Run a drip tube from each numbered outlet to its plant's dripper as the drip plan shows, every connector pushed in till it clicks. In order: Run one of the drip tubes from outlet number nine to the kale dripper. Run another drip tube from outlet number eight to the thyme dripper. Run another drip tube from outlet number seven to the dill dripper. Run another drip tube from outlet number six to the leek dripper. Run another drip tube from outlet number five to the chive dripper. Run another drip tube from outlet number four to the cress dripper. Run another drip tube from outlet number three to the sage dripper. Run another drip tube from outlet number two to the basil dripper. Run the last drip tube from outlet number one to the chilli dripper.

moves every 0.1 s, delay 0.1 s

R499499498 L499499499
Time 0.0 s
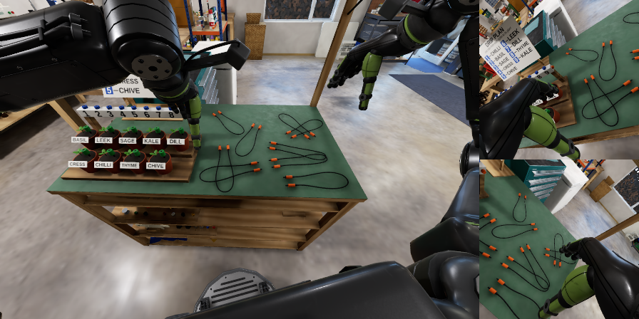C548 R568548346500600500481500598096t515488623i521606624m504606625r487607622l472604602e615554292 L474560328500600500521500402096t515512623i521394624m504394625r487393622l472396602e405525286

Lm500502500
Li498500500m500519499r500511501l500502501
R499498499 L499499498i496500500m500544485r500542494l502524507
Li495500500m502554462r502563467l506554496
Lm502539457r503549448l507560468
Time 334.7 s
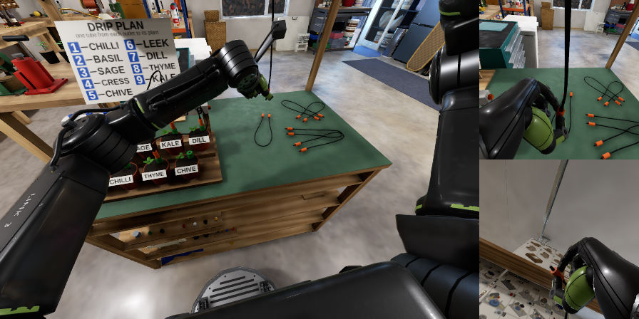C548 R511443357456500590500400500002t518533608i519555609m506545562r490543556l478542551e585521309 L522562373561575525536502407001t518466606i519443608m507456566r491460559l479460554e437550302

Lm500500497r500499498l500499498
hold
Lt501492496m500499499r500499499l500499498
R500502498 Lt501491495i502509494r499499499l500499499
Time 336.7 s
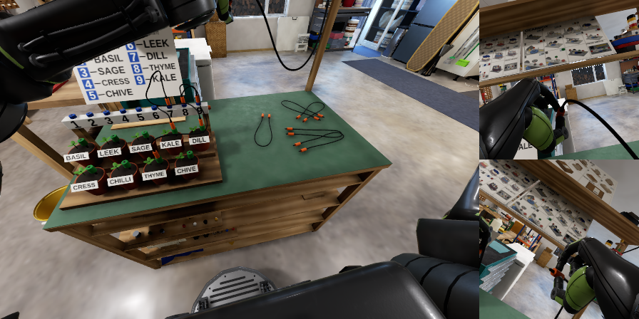C548 R539496366471570566478428566001t515533607i520555609m506545562r490543556l478542551e608532296 L492509373528556578530572438002t518466607i518443608m507455563r490457556l478458551e418523291

R501532503483502493500i502490493 L495461501515498508500
R498534502483502494500 L498461501515498508500
R496536502484502494500 L501461502515497508500e511487497
R494537502484502493500i498492494 L503461503515497508500e513487497
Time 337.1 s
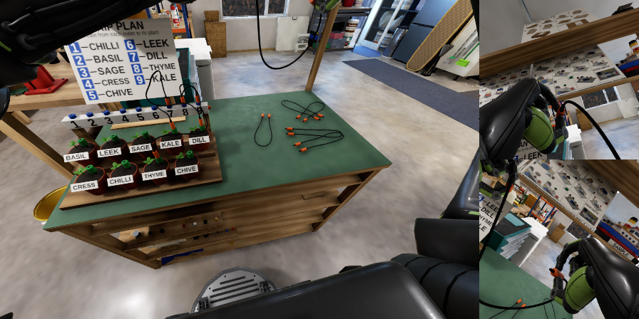C548 R540512367480586546474450582002t516533607i523554608m506545562r490543556l478542551e607532298 L490491375519540590522587457002t518466607i518443608m507455563r490457556l478458551e420518289

R493537502484502493500t501503498e491498508 L504461502515498508500e513490499
R492537502484502493500e491499508 L503461503515498508500e514493500
R492537502484501493500e489501510 L503461503515498508500e515496502
R492539502483501494500t500503498i502490494e488503511 L503461503515497508500e516497502
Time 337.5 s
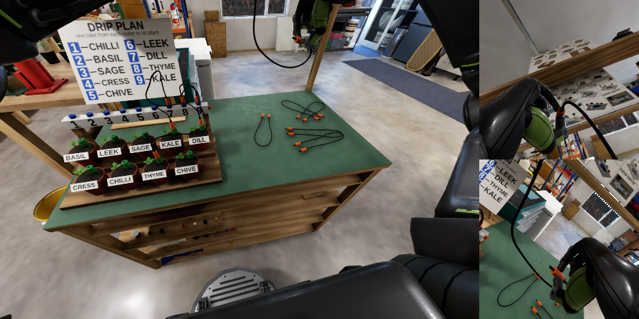C548 R537531368492597521472477593002t517533608i519555608m506545562r490543556l478542551e602532302 L492471377511518598510598481002t517466607i518443608m507455563r490457556l478458551e427513288

R492539502483502494500 L503461503516497508500e518495502
R493536502485502494500 L503464503515498507500e517495501
R496521500491501496500 L502477501509499504500
R498506498
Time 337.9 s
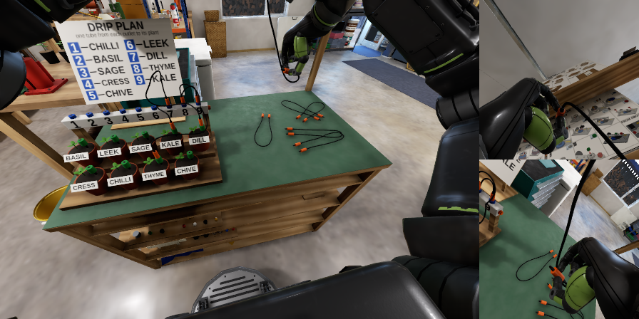C548 R535546368499600500474499596002t517532608i519555608m506545562r490543556l478542551e598534306 L494457379506501600500600499002t517466607i518443608m507455563r490457556l478458551e432511288

Rt501506496i502492496
L498499497
hold
hold
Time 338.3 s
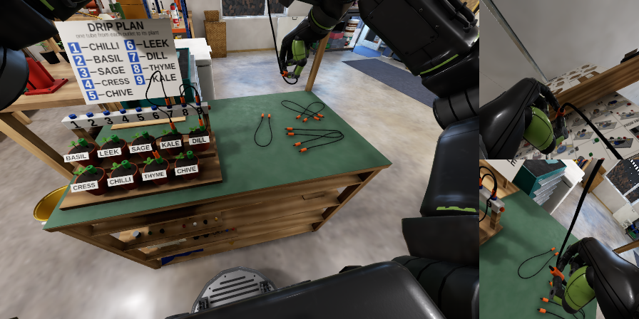C548 R535547368499600500474500596002t518533607i520555609m506545562r490543556l478542551e597534307 L494457379506500600500600500002t517466607i518443608m507455563r490457556l478458551e433510288

R500499500
R500498500
hold
hold
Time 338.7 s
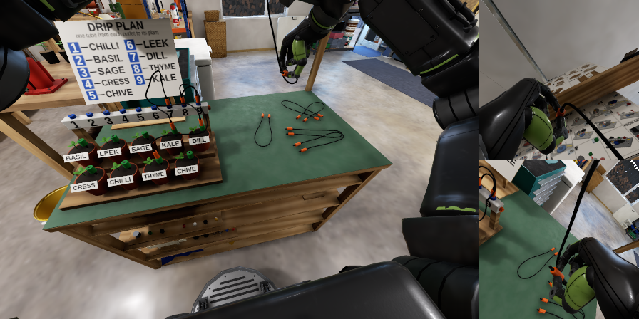C548 R535547368499600500474500596002t518533607i520555609m506545562r490543556l478542551e597534306 L494457379506500600500600500002t517466607i518443608m507455563r490457556l478458551e433511288

hold
R499499499
Rt500504498i500493496m500500501r500500501l500500501
Rt499499499i499501498m500499505r500498503l501498502
Rt499494498i499512499m500499509r500499505l501498505
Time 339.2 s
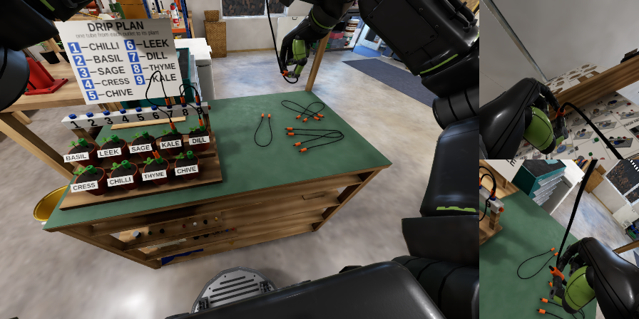C548 R535547368499600500474500596002t518532607i519556608m506544564r490542557l478541552e597534306 L494457379506500600500600500002t517466607i518443608m507455563r490457556l478458551e433511288

Rt499491499i498516499m500501508r500499505l501498507
Rt500491500i498514500m500500506r500499504l500499506
Rt500495501i498506500m500500504r500500502
Ri499501500m500499502r500500502
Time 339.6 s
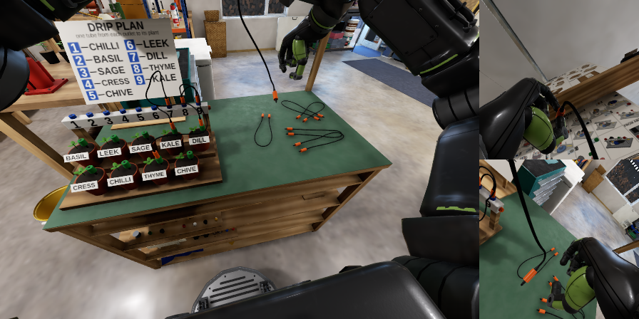C548 R535547368499600500474500596019t517523606i517571608m506544573r490541563l479539558e597534306 L494457379506500600500600500002t517466607i518443608m507455563r490457556l478458551e433511288

Rr500500502
Rr500500502
Rr500500502
Rr500499501
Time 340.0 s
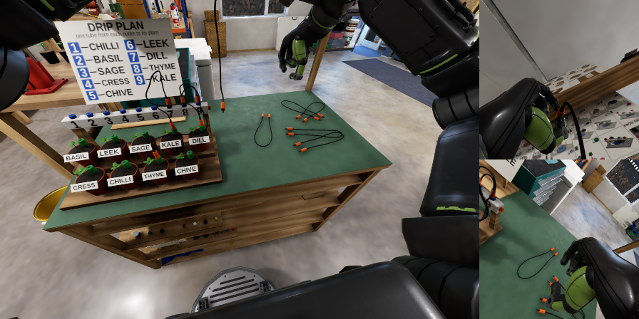C548 R535547368499600500474500596020t517522607i517571608m506543574r490541565l478539559e597534306 L494457379506500600500600500002t517466607i518443608m507455563r490457556l478458551e433511288

hold
R509498499500501501500
R525496500499501503500
R527501499499502507500
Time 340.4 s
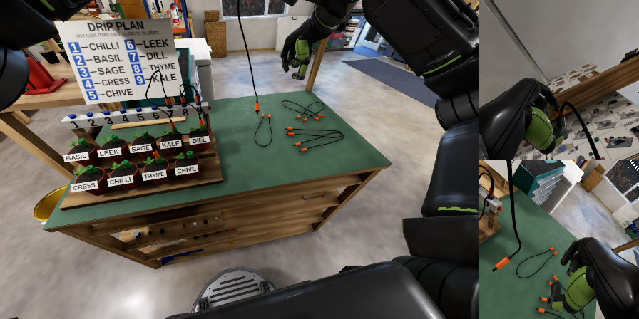C548 R539546368498600500474500597020t517522607i517571608m506543574r490540566l478539559e599534306 L494457379506500600500600500002t517466607i518443608m507455563r490457556l478458551e433511288

R512511498498504512500
R497518498498504515500
R491521498498504515500
R490521498497505516500
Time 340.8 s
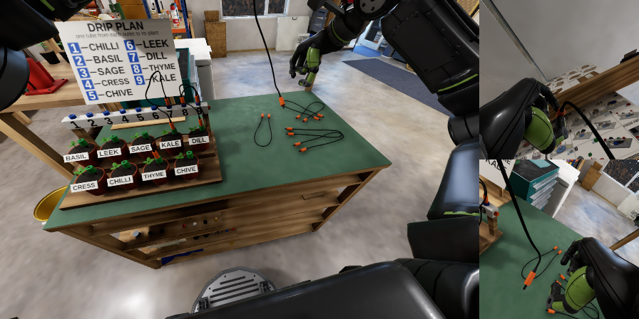C548 R542552368480598498480498598020t517522607i517571608m506543574r490540566l478539559e606540301 L494457379506500600500600500002t517466607i518443608m507455563r490457556l478458551e433511288

R490520497497505516500
R492521497498505516500
R492521497498505516500
R491521497497505516500
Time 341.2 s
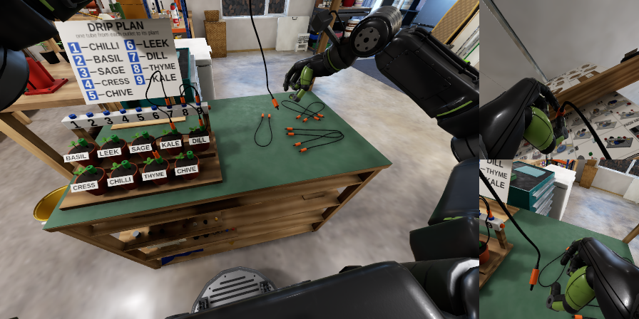C548 R537562368457590497488498599020t517522607i517571608m506543574r490540566l479539559e611548297 L494457379506500600500600500002t517466607i518443608m507455563r490457556l478458551e433511288

R490522497497505516500
R490522497498505516500
R491521497498504516500
R493516497498503513500
